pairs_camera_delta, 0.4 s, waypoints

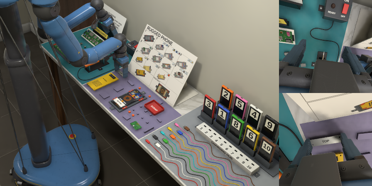R -108 -123 2342, 0 76 65, 60 51 -61, 74. L -166 -353 2383, 32 64 70, 60 43 -67, 94. Base. Camera 2235, 0 -76 -65

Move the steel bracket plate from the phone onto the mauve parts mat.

R: position x=+0 y=-10 z=-12 grip=+15 | base forward=+0 left=+0 turn_left=+0.0
